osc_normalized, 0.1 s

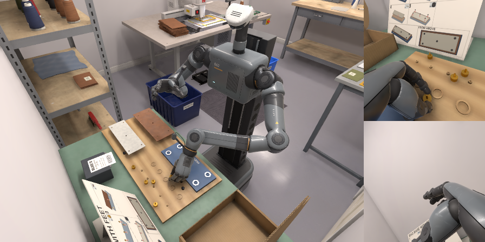R 517 -4 359, 40 92 4, 85 -39 37, 96, tips 17 -13 122, 29 106 123, 6 107 125, -18 107 121. L 645 144 28, 29 -37 -88, -69 -72 7, 3, tips 15 -32 123, 25 -59 124, 6 -44 72, -13 -40 64. Base. Camera 997 610 884, -50 -56 -66, -74 67 -1

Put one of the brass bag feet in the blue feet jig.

[0.000, 0.000, 0.000, 0.000, 0.000, 0.000, -1.00, 0.000, 0.000, 0.000, 0.000, 0.000, 0.000, 0.000, 0.000, 0.000, 0.000, 0.000, 0.000, -0.006, 0.000, 0.068, 0.000, 0.000, 0.000, 1.00, 0.004, 0.023, 0.009, 0.000, -0.014, 0.006, 0.000, 0.000, -0.006, 0.000, 0.001, -0.006, 0.000, 0.000, 0.000]
